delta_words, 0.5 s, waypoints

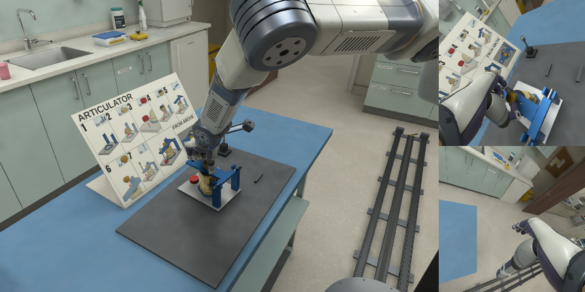R 387 93 1134, 0 100 0, -38 0 92, 96, tips 15 -12 123, 21 106 124, 4 106 125, -13 107 122, -28 104 102. L -39 530 706, 0 100 0, 34 0 -94, 11, tips 19 -29 106, 18 -64 108, 6 -45 63, -10 -42 56, -22 -42 51. Base. Camera 630, 0 54 84, 100 0 0

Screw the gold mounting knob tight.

R right 0 L right 2 away 2 cw 6 close 11t501480490i504521488m500500500r500500500l501500500 B500500500
